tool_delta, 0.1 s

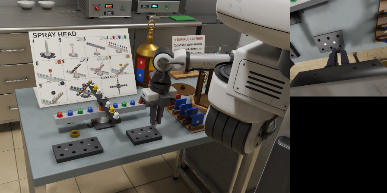R 83 521 830, 0 100 -1, 89 1 45, 13. Base. Camera 590, 4 46 89, 100 -9 0

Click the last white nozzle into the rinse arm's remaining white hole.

R531483465500495500487 B500500500
